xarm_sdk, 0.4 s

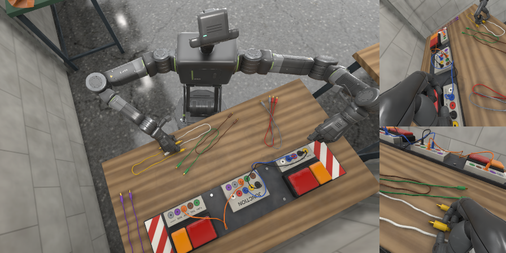R 435 -146 818, -19 34 -92, 87 49 0, 11, tips 18 26 105, 18 60 108, 6 43 74, -10 40 67, -22 39 60. L 423 467 1042, 0 0 -100, -69 72 0, 15, tips 17 -26 107, 17 -68 107, 6 -43 74, -10 -40 66, -21 -39 59. Base. Camera 645 -32 1781, -31 -5 -95, -4 100 -4
right.set_servo_cartesian([435.3, -145.8, 818.0, -179.9, -22.8, 119.3])
right.set_gripper_position(93)
right.move_thumb(17.8, 26.2, 105.4)
right.move_index(18.0, 60.3, 107.8)
right.move_middle(6.5, 43.3, 74.3)
right.move_ring(-10.1, 40.0, 66.6)
right.move_little(-21.6, 39.2, 59.6)
left.set_servo_cartesian([422.7, 466.8, 1042.3, 180.0, 0.1, -136.2])
left.set_gripper_position(133)
left.move_thumb(17.2, -25.9, 106.7)
left.move_index(17.1, -68.5, 107.4)
left.move_middle(6.3, -43.2, 74.4)
left.move_ring(-9.6, -40.4, 66.0)
left.move_little(-21.0, -38.9, 59.4)
base.move(0.0, 0.0, 0.0)

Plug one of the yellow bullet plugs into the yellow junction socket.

right.set_servo_cartesian([434.2, -145.8, 815.3, -179.7, -22.9, 119.2])
right.set_gripper_position(67)
right.move_thumb(17.6, 26.0, 106.0)
right.move_index(19.4, 52.3, 108.0)
right.move_middle(6.4, 43.2, 73.7)
right.move_ring(-10.1, 40.1, 66.7)
right.move_little(-20.8, 39.1, 58.9)
left.set_servo_cartesian([422.6, 466.7, 1042.5, 180.0, 0.1, -136.2])
left.move_thumb(17.3, -26.0, 106.7)
left.move_index(17.1, -68.9, 107.6)
left.move_middle(6.3, -43.2, 74.5)
left.move_ring(-9.6, -40.0, 65.3)
left.move_little(-21.3, -38.7, 58.6)
base.move(-0.1, 0.2, 0.0)
